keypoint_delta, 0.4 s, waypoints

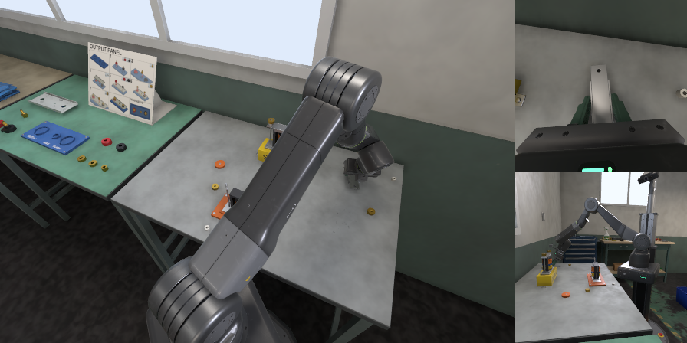R 361 690 637, 8 85 52, 99 0 -15, 37. Base. Head -27 47. Camera 1508, 0 73 68, 100 0 0

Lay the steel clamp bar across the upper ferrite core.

R493483496504499497485499503 B500500500 E501500
